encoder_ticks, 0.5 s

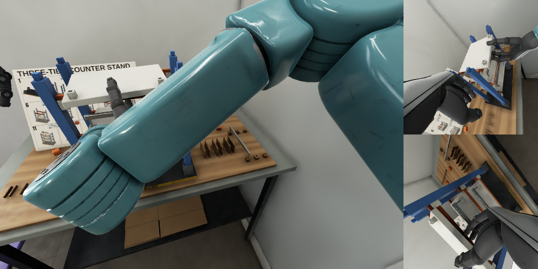R joints 135 -2 -106 115 -135 94 115, 529 46 1127, 92 10 37, 37 -5 -93, 38, tips 12 3 125, 23 57 123, 5 57 120. L joints 127 56 -77 95 106 -85 5, 520 249 1154, 0 0 -100, -77 64 0, 26, tips 15 -26 124, 21 -67 125, 5 -67 125. Torso joints 213. Base. Head -16 38. Camera 192 -24 1279, 76 -22 -61, -27 -96 0
3583,2030,842,3361,510,3120,3352,38,12,3,125,23,57,123,5,57,120,3492,2684,1172,3124,3249,1084,2102,26,15,-26,124,21,-67,125,5,-67,125,213,0,0,2048,1867,2479

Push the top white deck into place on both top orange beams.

3552,2027,896,3398,508,3197,3340,43,11,-1,125,23,56,122,5,57,120,3491,2685,1172,3124,3248,1085,2101,26,16,-26,124,21,-66,125,5,-67,125,214,0,0,2048,1867,2480
